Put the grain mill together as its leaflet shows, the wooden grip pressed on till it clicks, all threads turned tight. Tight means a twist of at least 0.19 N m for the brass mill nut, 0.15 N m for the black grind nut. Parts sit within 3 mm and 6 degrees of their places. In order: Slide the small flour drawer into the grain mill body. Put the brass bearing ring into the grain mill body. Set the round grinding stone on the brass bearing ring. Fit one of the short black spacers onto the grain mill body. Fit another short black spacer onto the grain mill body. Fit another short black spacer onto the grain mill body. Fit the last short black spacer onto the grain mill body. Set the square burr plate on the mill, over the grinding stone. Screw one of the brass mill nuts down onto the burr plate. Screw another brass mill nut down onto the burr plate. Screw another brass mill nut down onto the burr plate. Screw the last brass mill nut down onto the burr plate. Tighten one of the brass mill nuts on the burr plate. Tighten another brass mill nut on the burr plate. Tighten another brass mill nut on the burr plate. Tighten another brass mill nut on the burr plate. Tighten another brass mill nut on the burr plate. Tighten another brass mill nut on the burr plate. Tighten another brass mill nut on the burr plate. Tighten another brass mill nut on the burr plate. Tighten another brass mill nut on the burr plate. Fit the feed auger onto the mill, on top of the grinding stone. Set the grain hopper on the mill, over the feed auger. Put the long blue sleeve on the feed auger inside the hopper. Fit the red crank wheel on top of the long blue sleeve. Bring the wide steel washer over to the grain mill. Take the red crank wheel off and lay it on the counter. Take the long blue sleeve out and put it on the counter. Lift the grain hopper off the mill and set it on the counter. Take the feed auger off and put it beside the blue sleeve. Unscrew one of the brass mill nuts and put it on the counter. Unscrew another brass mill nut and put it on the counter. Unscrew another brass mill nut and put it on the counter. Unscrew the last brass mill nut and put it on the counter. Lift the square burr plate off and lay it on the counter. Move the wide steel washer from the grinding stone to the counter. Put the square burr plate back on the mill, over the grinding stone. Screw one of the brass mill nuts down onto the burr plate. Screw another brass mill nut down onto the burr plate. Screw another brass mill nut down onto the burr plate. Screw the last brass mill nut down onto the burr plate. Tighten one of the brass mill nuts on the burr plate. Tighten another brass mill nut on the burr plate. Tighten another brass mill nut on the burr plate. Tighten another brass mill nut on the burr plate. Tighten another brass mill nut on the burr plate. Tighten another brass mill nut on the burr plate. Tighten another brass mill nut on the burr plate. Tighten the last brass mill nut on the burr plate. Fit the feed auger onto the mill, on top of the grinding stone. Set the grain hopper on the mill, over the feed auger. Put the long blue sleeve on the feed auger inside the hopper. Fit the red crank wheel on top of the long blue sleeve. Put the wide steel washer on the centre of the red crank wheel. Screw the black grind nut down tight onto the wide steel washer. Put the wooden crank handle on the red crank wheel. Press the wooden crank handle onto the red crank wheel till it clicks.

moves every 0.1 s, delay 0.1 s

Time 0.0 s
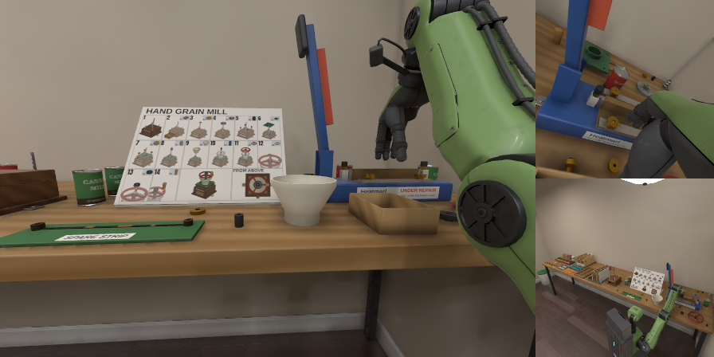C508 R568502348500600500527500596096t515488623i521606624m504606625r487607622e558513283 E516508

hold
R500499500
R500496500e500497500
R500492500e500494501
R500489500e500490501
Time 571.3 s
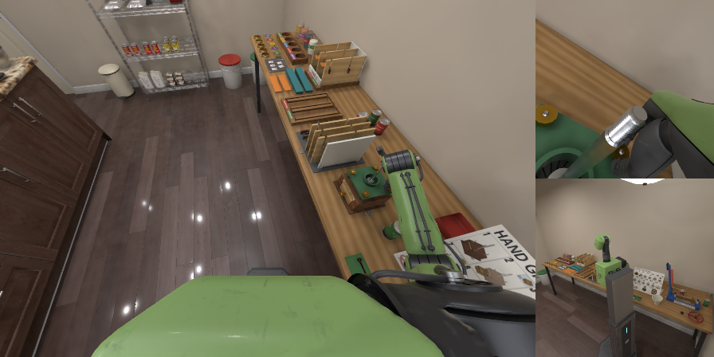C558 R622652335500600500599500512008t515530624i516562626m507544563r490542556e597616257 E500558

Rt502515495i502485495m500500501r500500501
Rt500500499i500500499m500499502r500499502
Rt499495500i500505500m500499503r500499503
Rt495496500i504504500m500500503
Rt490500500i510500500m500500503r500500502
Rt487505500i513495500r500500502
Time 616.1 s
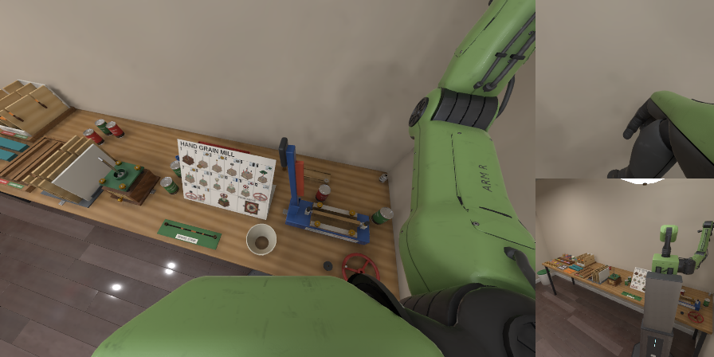C558 R606524370543588518506477597029t515517624i515578625m506543574r490540566e584554313 E500558

R499500500 B500500562
B500500568
R498500501 B500500573
B500500576
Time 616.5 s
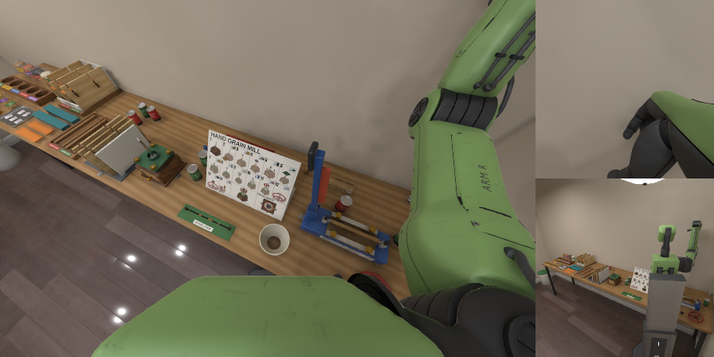C558 R606524370543588518506477597029t515517624i515578625m506543574r490540566e584554312 E500558

B500500580
R499499500 B500500583
B500500585
B500500585
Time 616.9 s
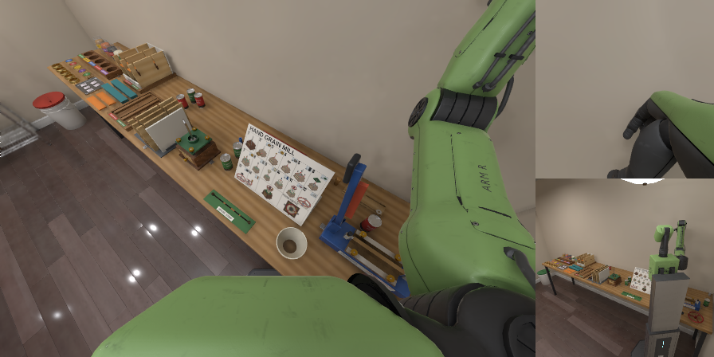C558 R606524370543588519506477597029t515517624i515578625m506543574r490540566e582554315 E500558

B500500585
R499499500500500500500 B500500585
B500500583
B500500580
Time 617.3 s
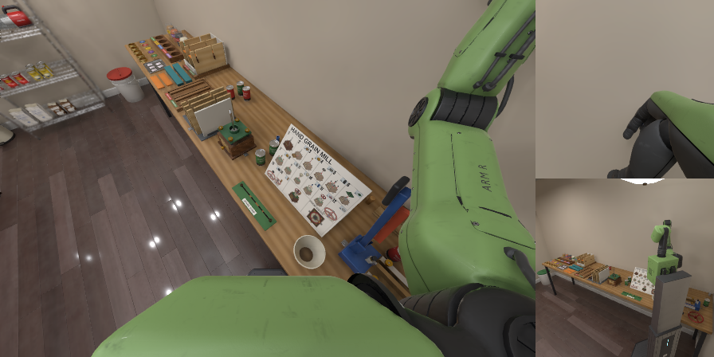C558 R606524370543589518506477597029t515517624i515578625m506543574r490540566e582554314 E500558

B500500576
B500500572
B500500567
R500500499 B500500561
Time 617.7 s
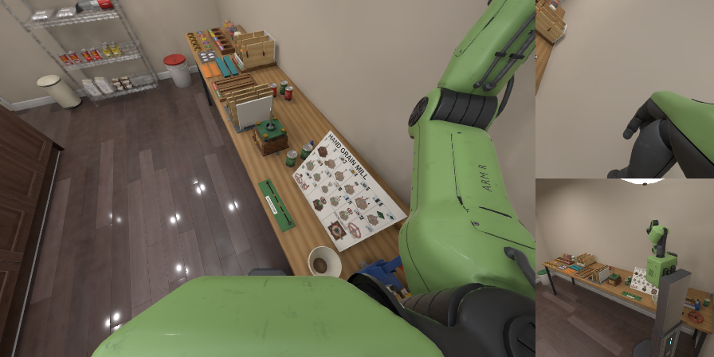C558 R606524370543588518506477597029t515517624i515578625m506543574r490540566e582554315 E500558

B500500555
B500500548
R500499499 B500500540
R501499499 B500500532
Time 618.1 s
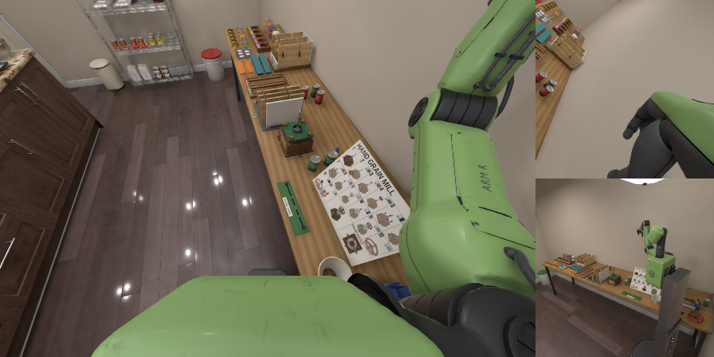C558 R606524370543588518506477597029t515517624i515578625m506543574r490540566e584554313 E500558

B500500523
B500500515
R501500498500500500500
B492500501
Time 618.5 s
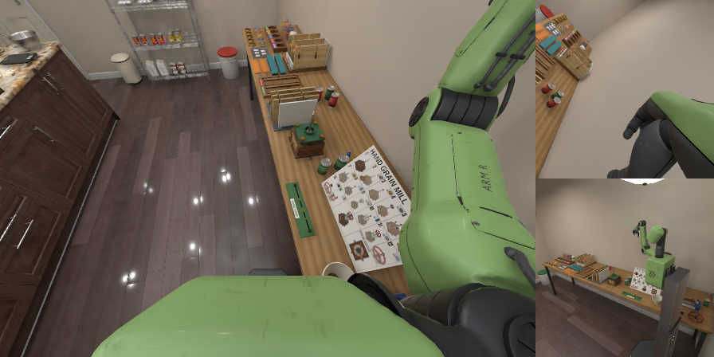C558 R607524370543588518506477597029t515517624i515578625m506543574r490540566e583554314 E500558

B477500499
R500498497 B464500499
B462500499
B472500499
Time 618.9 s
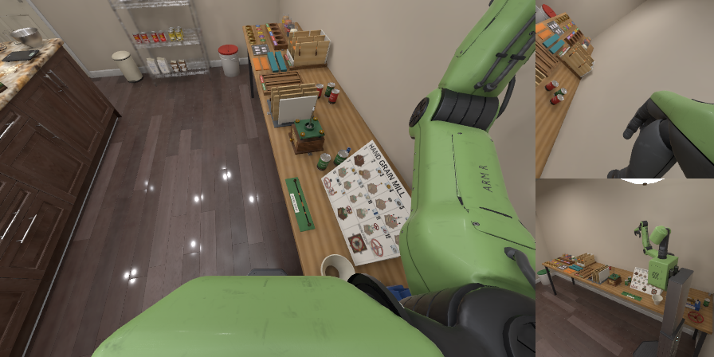C558 R607524370543588518506477597029t515517624i515578625m506543574r490540566e582554314 E500558

B488500499
B499500494
B502500487
B501500477
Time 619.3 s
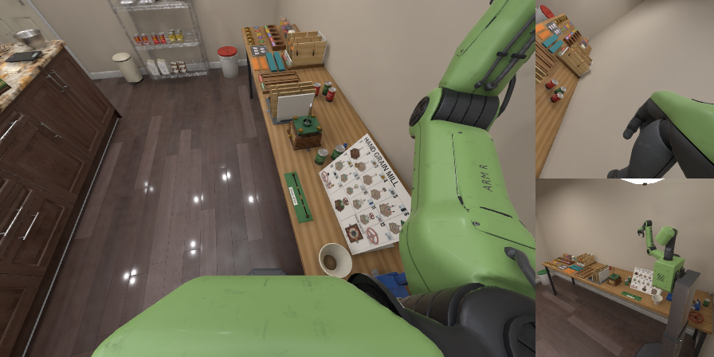C558 R607524370543588518506477597029t515517624i515578625m506543574r490540566e582553315 E500558

R502498493 B500500469
B500500460
R501497493 B500500452
B500500445
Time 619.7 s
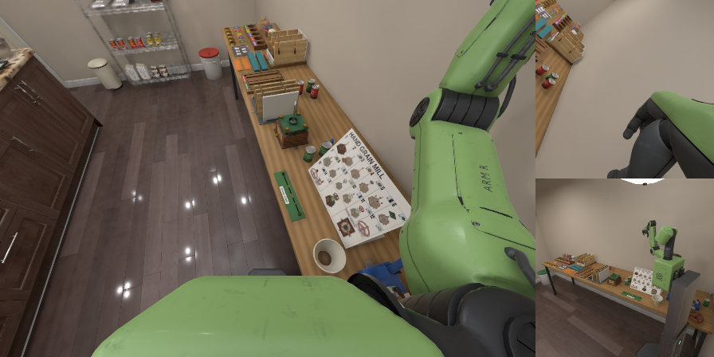C558 R607524370543588518506477597029t515517624i515578625m506543574r490540566e581554317 E500558

R500502506 B500500439
R501501502500500500500 B500500434
B500500428
B500500423
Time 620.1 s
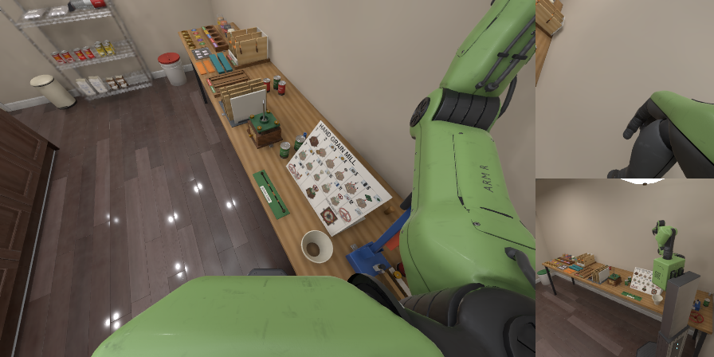C558 R607524369543588518506477597029t515517624i515578625m506543574r490540566e580554315 E500558

B500500419
B500500417
B500500416
B500500415
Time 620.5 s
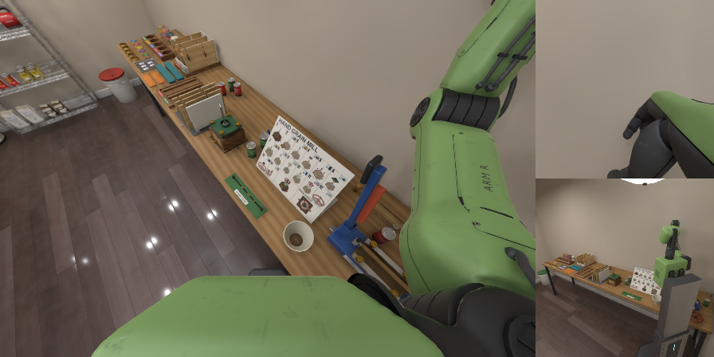C558 R607524369543588518507477597029t515517624i515578625m506543574r490540566e580554317 E500558

B500500415
B500500416
B500500417
B500500420
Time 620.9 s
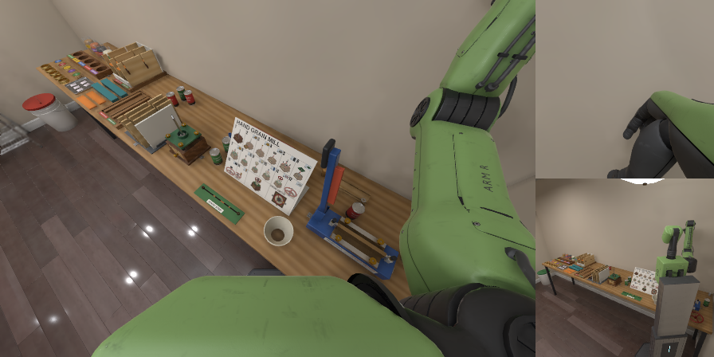C558 R607524369543588518507477597029t515517624i515578625m506543574r490540566e579554317 E500558

B500500425
B500500430
B500500435
B500500441
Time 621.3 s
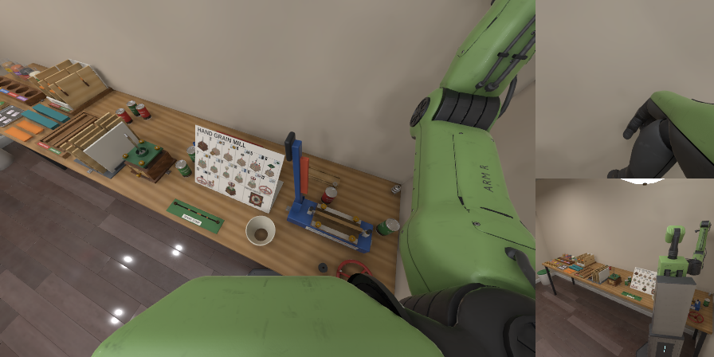C558 R607524369543588518506477597029t515517624i515578625m506543574r490540566e580554316 E500558

B500500447
R499500500 B500500455
R498500500 B500500463
R498500501 B500500472
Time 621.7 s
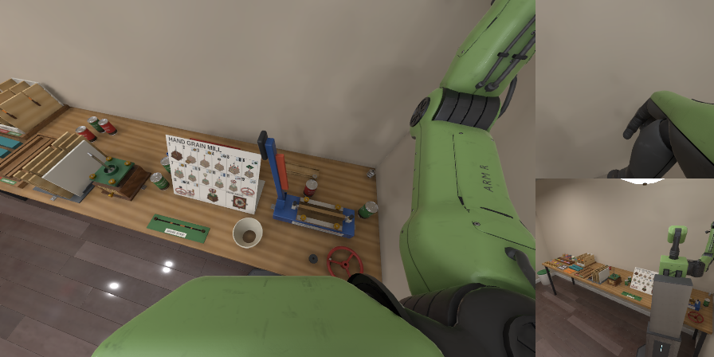C558 R607524369543588518506477597029t515517624i515578625m506543574r490540566e581554316 E500558

B500500480
B500500489
R498500501
hold
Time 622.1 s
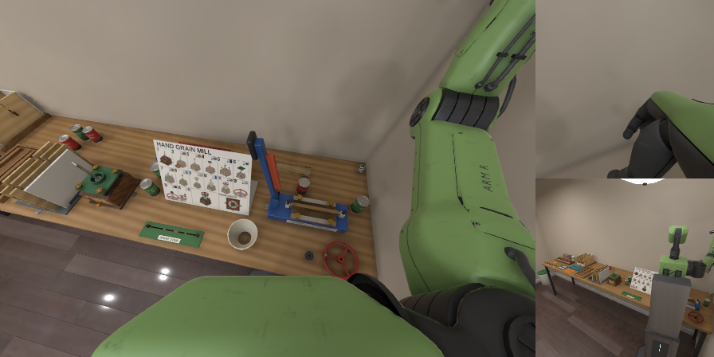C558 R607524370543588518506477597029t515517624i515578625m506543574r490540566e582554315 E500558

hold
hold
hold
hold
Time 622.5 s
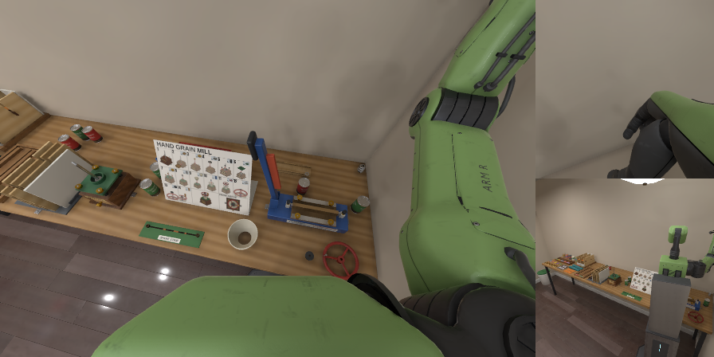C558 R607524370543588518506477597029t515517624i515578625m506543574r490540566e582554314 E500558

R503513508499501501500
R507527517497502501500
R511539523496503502500
R513543524496504502500
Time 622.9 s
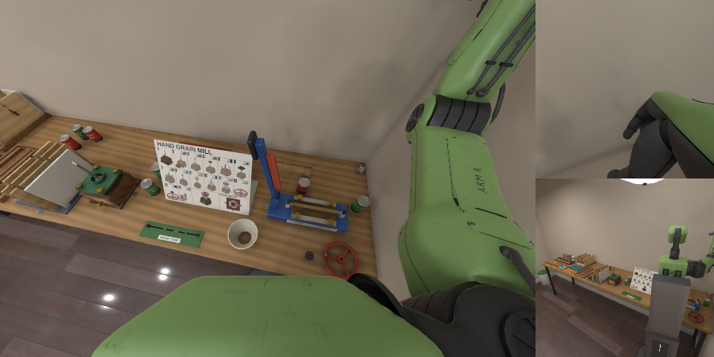C558 R609534375542590514509480598029t515517624i515578625m506543574r490540566e583559314 E500558

R513547523496504502500
R512547520496503502500
R511548517496503501500
R511548515497503501500
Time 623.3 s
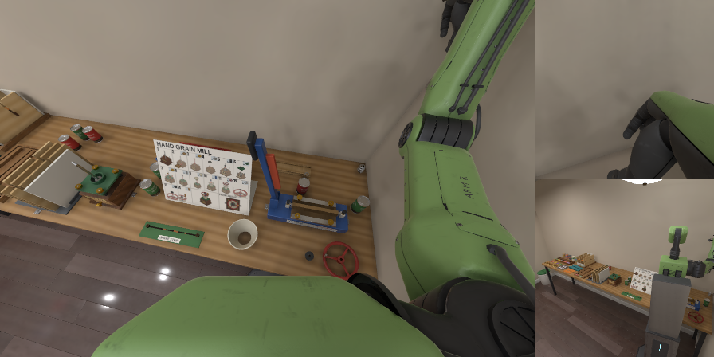C558 R614551383540591507514486598029t515517624i515578625m506543574r490540566e583565313 E500558

R511549513497503501500
R512550511496503502500
R512551508496503501500
R511551506497503501500
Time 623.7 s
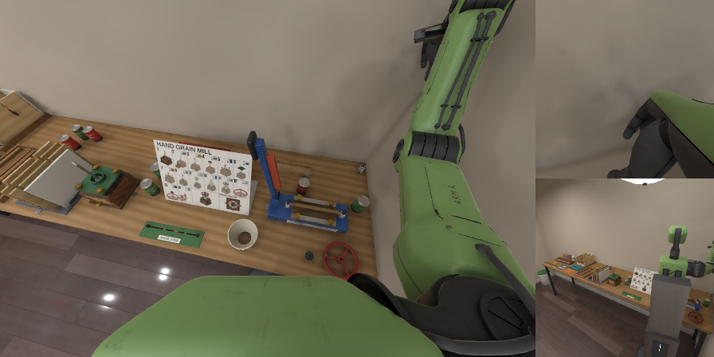C558 R619572388538592500519492598029t515517624i515578625m506543574r490540566e584574310 E500558

R511551504497503501500
R511551502497503501500
R510551500497503501500
R509551498497503501500
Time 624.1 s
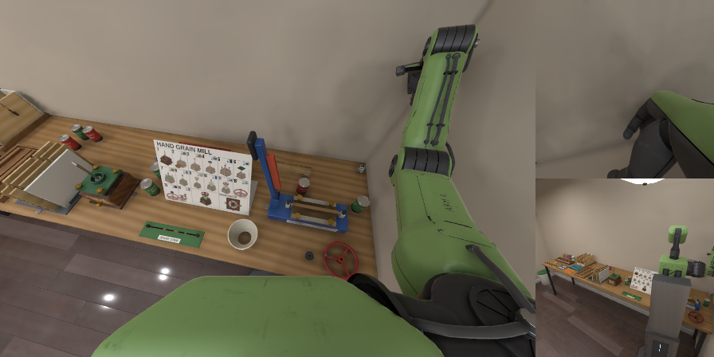C558 R624597389537593493524498597029t515517624i515578625m506543574r490540566e585584305 E500558

R506551498
R503552499499501500500
R501553500
R500552500500499500500
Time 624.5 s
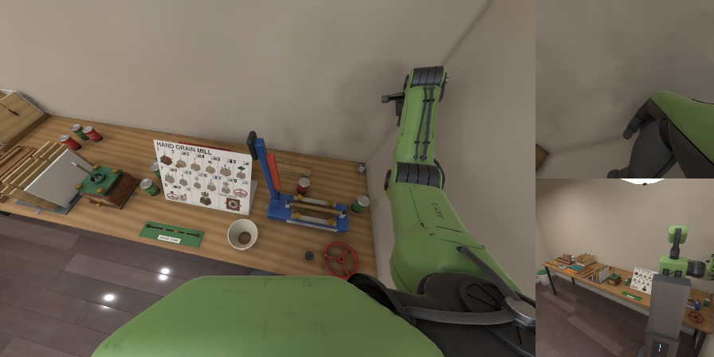C558 R626616388536593490526500597029t515517624i515578625m506543574r490540566e585590302 E500558

R499550500
R499547500500498500500
R499539500500498500500
R499530500501498500500
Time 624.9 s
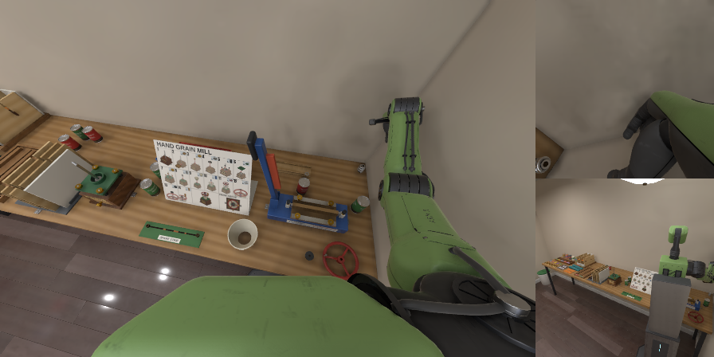C558 R626637388536593491524501597029t515517624i515578625m506543574r490540566e584596299 E500558

R499516500
hold
hold
R500499500
hold
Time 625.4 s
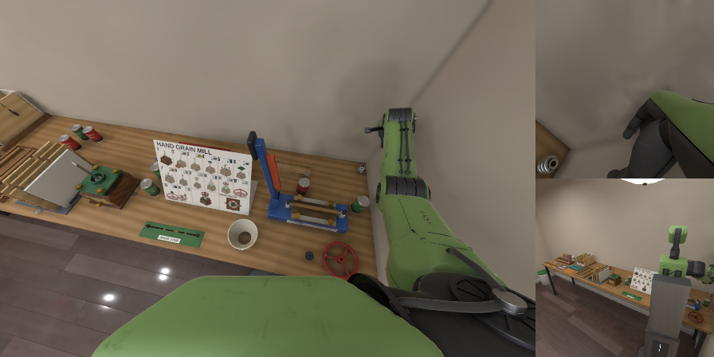C558 R626643388536593492523500597029t515517624i515578625m506543574r490540566e583597298 E500558

hold
hold
R501500501
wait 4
R500503499e500504500
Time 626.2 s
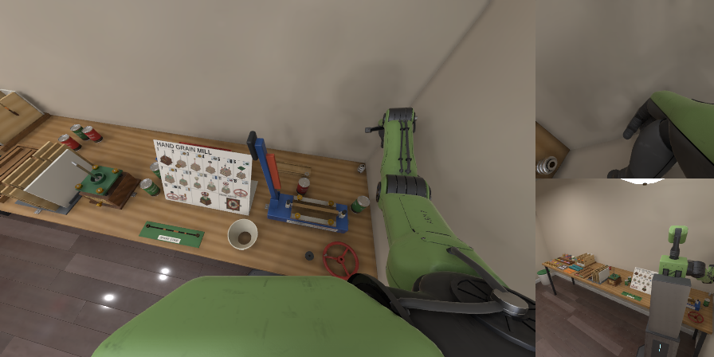C558 R626643388536593492523499597029t515517624i515578625m506543574r490540566e583597299 E500558

R500509499e500510500
R500517500e500517500
R500523500e500521501
R500527500e499522501
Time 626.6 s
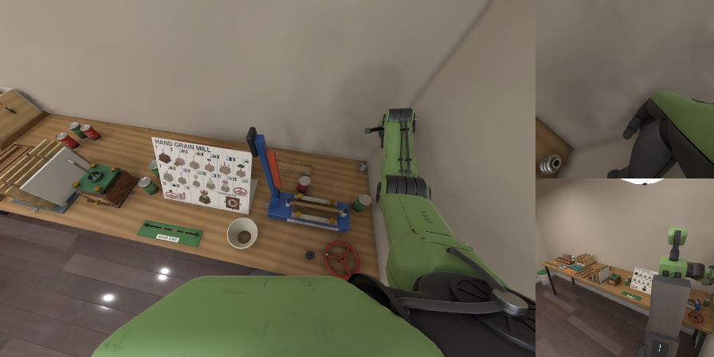C558 R626643388536593492523499597029t515517624i515578625m506543574r490540566e583596299 E500558

R500525500e499521500
R499521500e500520501
R499518500e500519500
R499517500e500519500
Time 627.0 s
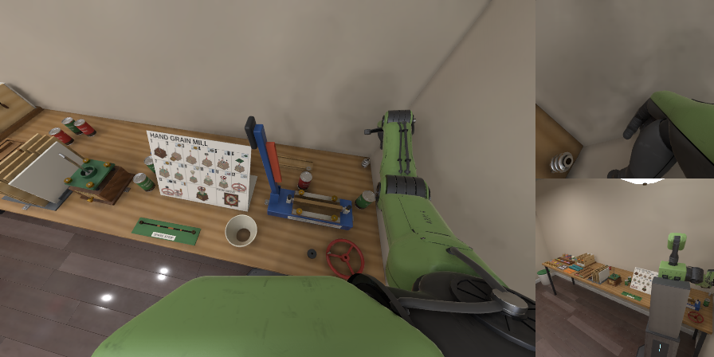C558 R626645388536593492523500597029t515517624i515578625m506543574r490540566e582596299 E500558

R500518500e500519501
R500520500e500519501
R500519500e500519501
R500519500e500519501
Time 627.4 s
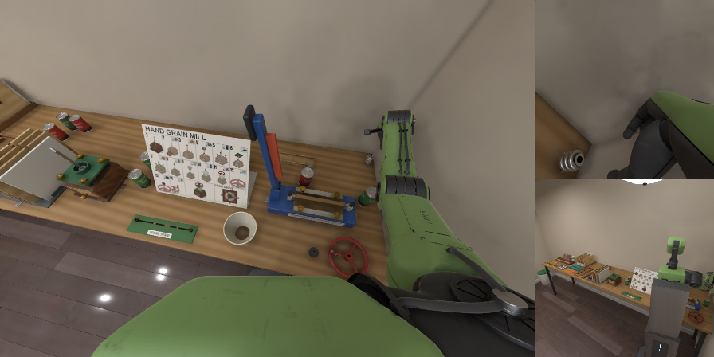C558 R626645388536593492523500597029t515517624i515578625m506543574r490540566e583596299 E500558

R500518500e500519501
R500518500e500519501
R500518500e500519501
R500516500e500519500
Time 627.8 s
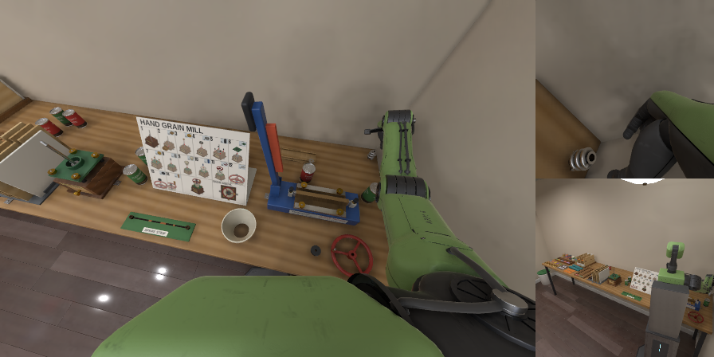C558 R626645388536593492523500597029t515517624i515578625m506543574r490540566e583596299 E500558

R500511500e501518500
Re500510500
R499501500
hold
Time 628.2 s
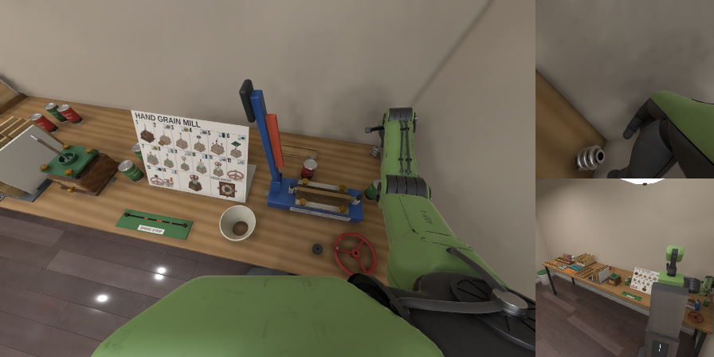C558 R626642388536593492523499597029t515517624i515578625m506543574r490540566e583597298 E500558

hold
hold
R500516500499499500500
R500530499499497500500
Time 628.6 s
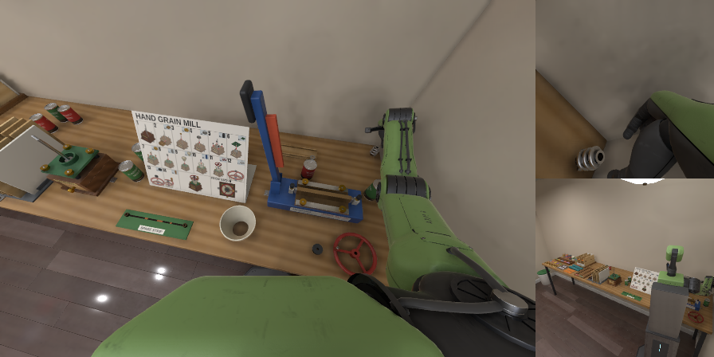C558 R626643388536593492523499597029t515517624i515578625m506543574r490540566e583597299 E500558

R500532499500497500500
R500525500
R499514500500499500500
R499505500500499500500
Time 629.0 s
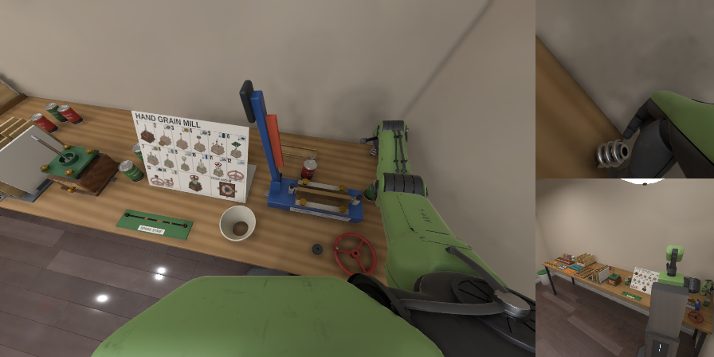C558 R626655388536593493520500598029t515517624i515578625m506543574r490540566e581597300 E500558

hold
hold
Rt500504500i500496500
Rt500505500i500495500
Rt500505500i500495500
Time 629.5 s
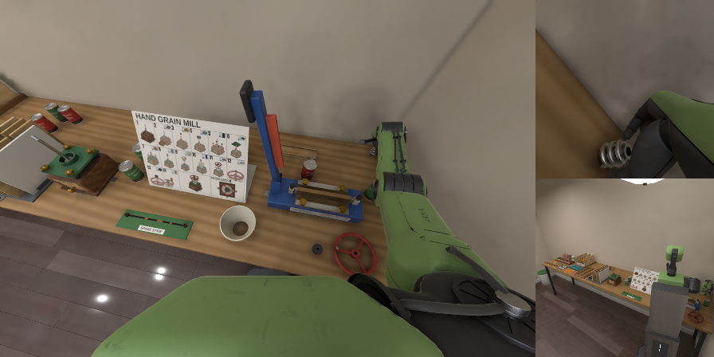C558 R626656388537593493519500598026t515518624i515576625m506543574r490540566e581596300 E500558

Rt500504500i500495500
Rt500504500i500495500
Rt500504500i500495500
Rt500504500i500495500
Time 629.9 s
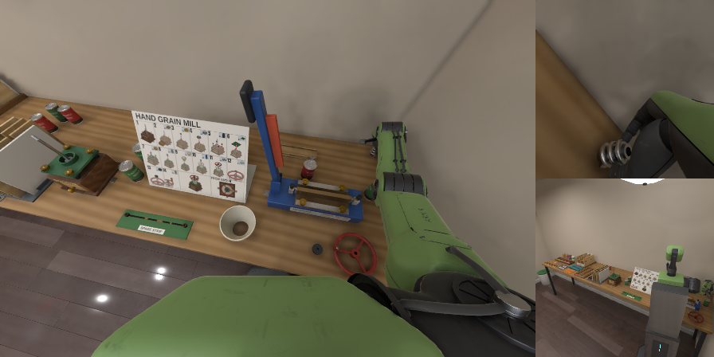C558 R626656388537593493519500598018t515523624i515570625m506543574r490540566e581596300 E500558

Rt500501500i500495500
Rt500502500i500498500
Rt501506498i501494498m500500499r500500499
Rt501511497i501491497m500500497r500500497
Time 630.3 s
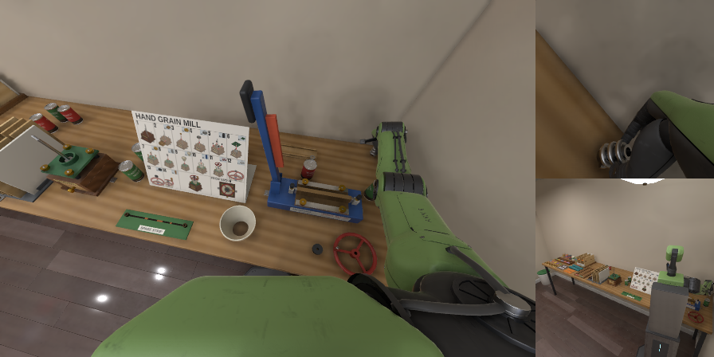C558 R626656388537593493519500598016t515524625i515567626m506543574r490540566e581596300 E500558

Rt501512497i501489497
Rm500500497r500500497
Rm500500497r500500497
Rm500500497
Rm500500497r500500497
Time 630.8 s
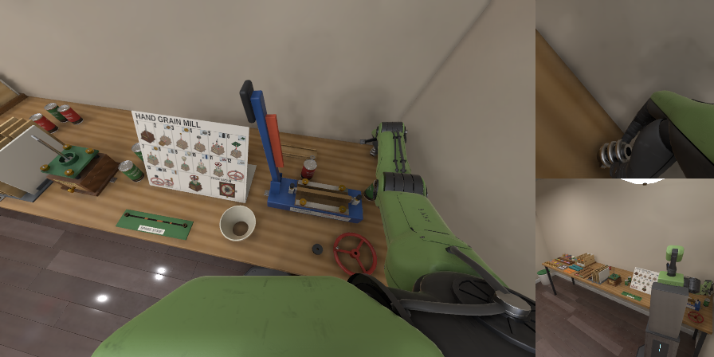C558 R626656388537593493519500598014t515526624i515566625m506543570r490540562e581596300 E500558

hold
R499498500m500500497r500501497
R500490500500501500500
R500483500m500500497r500501498
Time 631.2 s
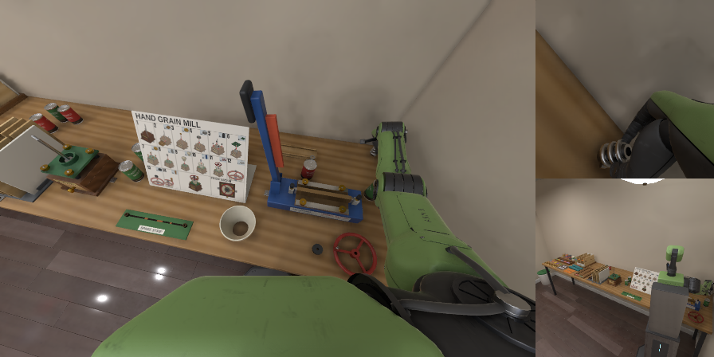C558 R626655388537593493519500598014t515525624i515566625m506543566r490541558e581596300 E500558

R500486500500501500500
R499494500m500501498r500501499
hold
hold
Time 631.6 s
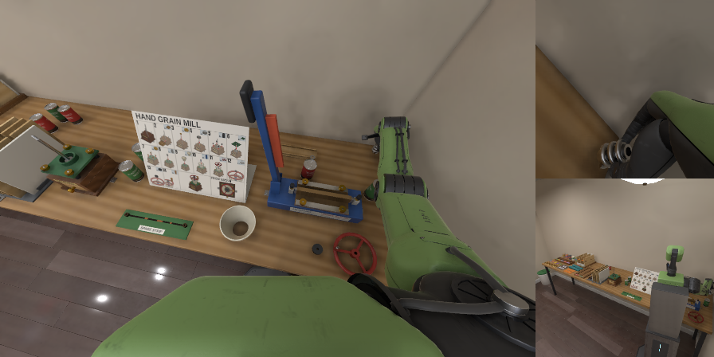C558 R626651388537593492520500598015t515525624i515566625m506544564r490542557e582597299 E500558

R500499500
R500496500
R500490500e500492500
R500482500e500484499
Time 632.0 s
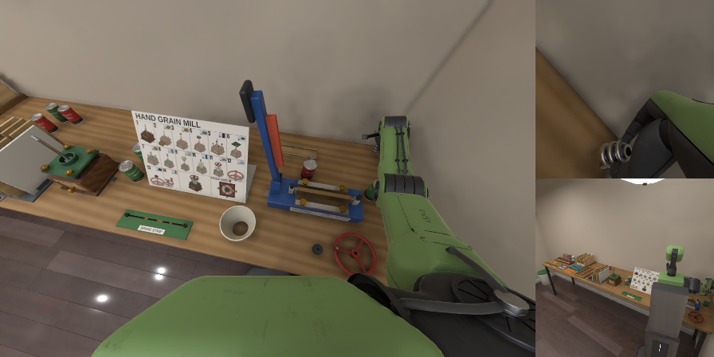C558 R626650388537593492520500598015t515525624i515566625m506544563r490542556e582597299 E500558

R499476499e500479499
R499472499e501479499
R500475499e500479499
R500478500e500479500
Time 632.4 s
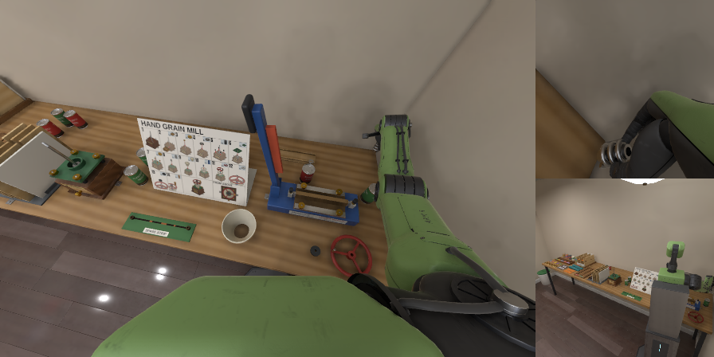C558 R626649388537593492521500598015t515525624i515566625m506544563r490542556e582598299 E500558

R500480500e500479500
R500479500e500479500
R500478499e500479500
R499477499e500479500
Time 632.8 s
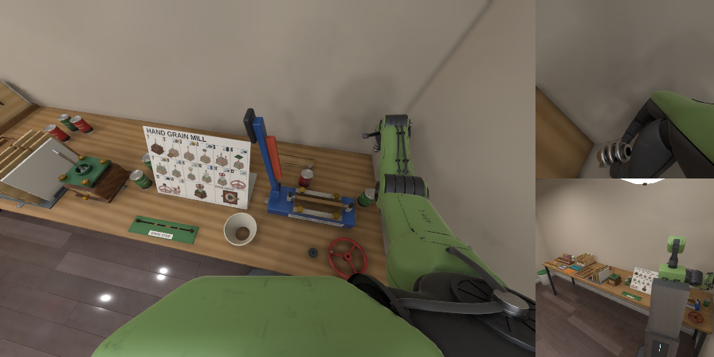C558 R626649388537593492521500598015t515525624i515566625m506544563r490542556e582598299 E500558

R500477500e500478500
R500478500e500479500
R500479500e500479500
R500480499e500479500
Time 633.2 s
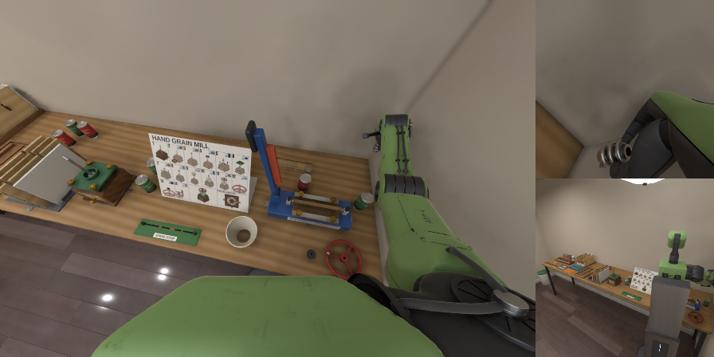C558 R626649388537593492521500598015t515525624i515566625m506544563r490542556e582598299 E500558

R499482500e499478500
R499488500e499483501
Re500492500
R500499500
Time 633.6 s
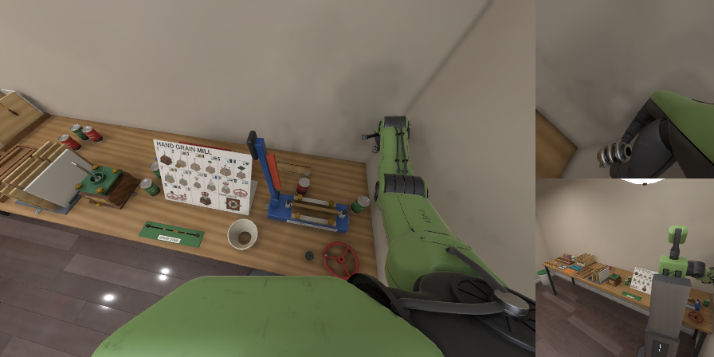C558 R626651388537593492520500598015t515525624i515566625m506544563r490542556e582597299 E500558

hold
hold
hold
R499481500500501500500
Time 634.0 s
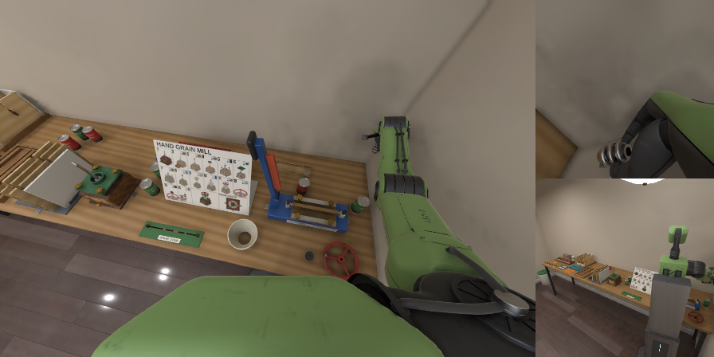C558 R626651388537593492520500598015t515525624i515566625m506544563r490542556e582597299 E500558

R499463500500503500500
R500451501500503500500t500511498m500501499r500501499
R500448500500503500500
R500444500
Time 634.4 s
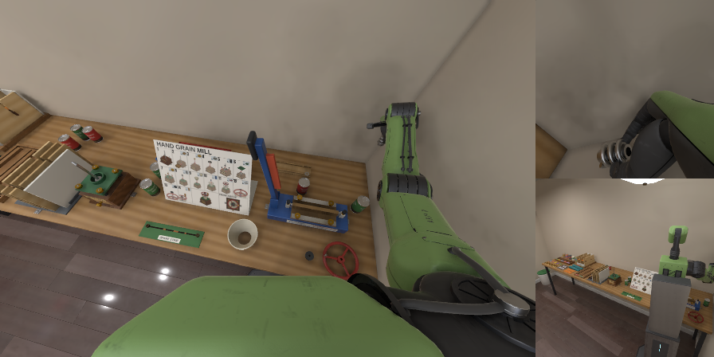C558 R626633389536593491524500597015t515526624i515566625m506545563r490543556e584595300 E500558

R500444500500502500500
R500444500
R500445499
R498445499500499500500
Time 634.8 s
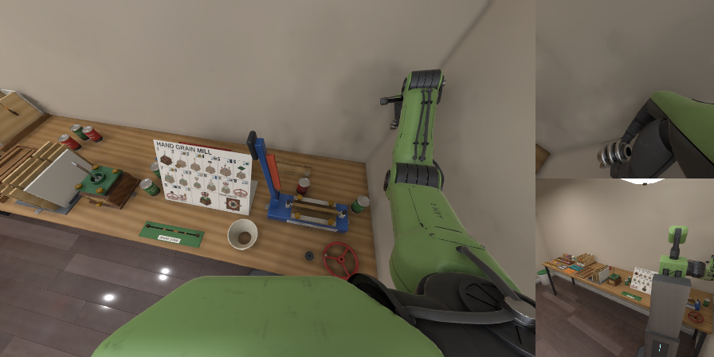C558 R626613389536593490526500597015t514526624i515566625m506545562r490543556e585590302 E500558

R496445500501498500500
R493445500502497499500
R490446499503497499500
R487447497504497499500
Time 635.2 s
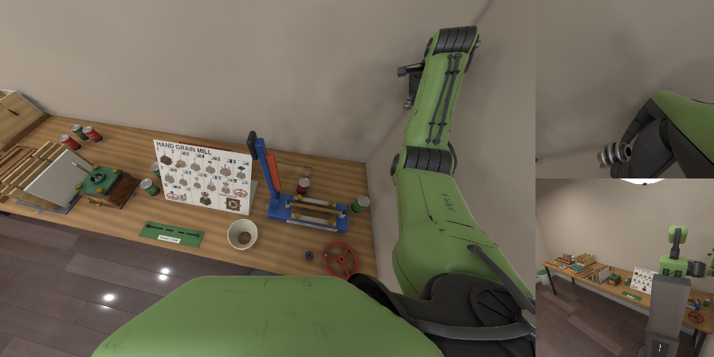C558 R624590389537593493523498597015t514526624i515566625m506545562r490543556e586581306 E500558

R487447495504497499500
R487447493504497499500
R487447491504496499500
R486448489504496498500
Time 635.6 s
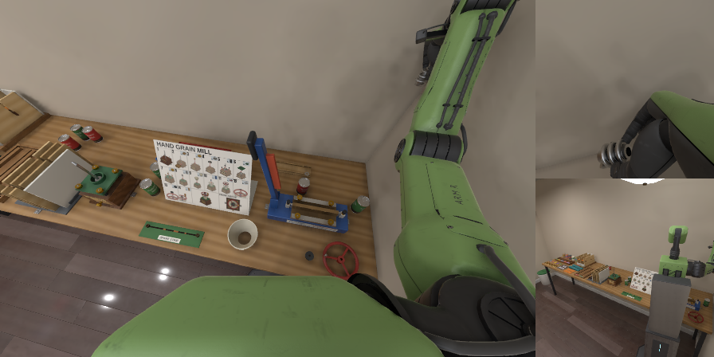C558 R619567387539592501518491598015t514526624i515566625m506545562r490543556e585573310 E500558

R486448486504496498500
R486450483504497498500
R486450481504497498500
R485452479505497498500
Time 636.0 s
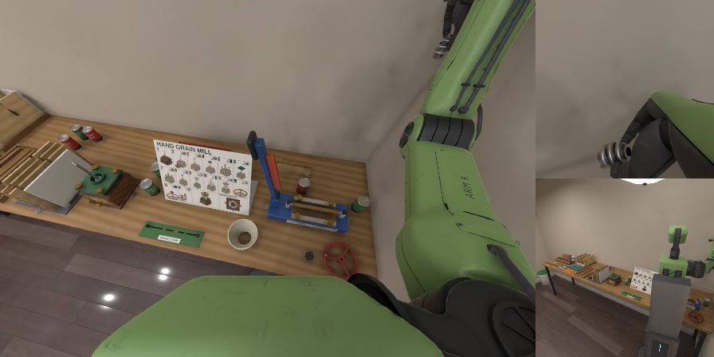C558 R613546381541591509513485598015t514526624i515566625m506545562r490543556e584565312 E500558

R485453477504497498500
R487458477504497498500
R489465479503497498500
R493480487
